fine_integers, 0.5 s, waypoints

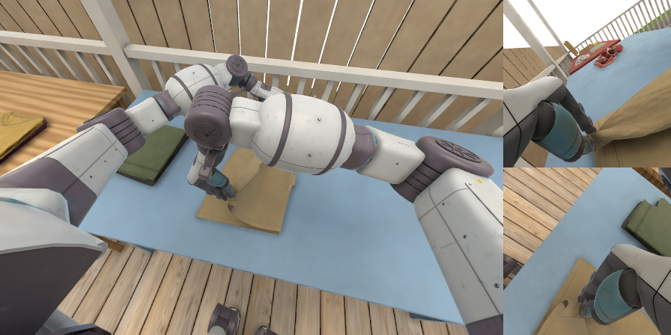R 389 186 945, 7 -47 -88, -15 87 -48, 0, tips 20 49 154, 30 64 155, 6 63 153. L 808 158 887, 6 -33 -94, -16 93 -33, 0, tips 21 -44 154, 30 -65 156, 3 -62 155. Base. Head 22 55. Camera 189 27 1419, 53 21 -82, 37 -93 0
38934,18579,94481,-2548,30004,-7647,0,2001,4901,15376,2964,6369,15521,588,6307,15318,80829,15779,88670,-2542,30581,-5236,0,2133,-4444,15374,3009,-6508,15563,293,-6158,15477,0,0,0,3826,9586

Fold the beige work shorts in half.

37977,23620,88466,-2469,29665,-8518,0,2583,8732,13628,2828,3596,14254,671,5438,14880,80417,18417,85670,-2538,30559,-5293,0,2556,-8271,13684,2821,-3787,14262,659,-4876,14772,26,0,0,3815,9586
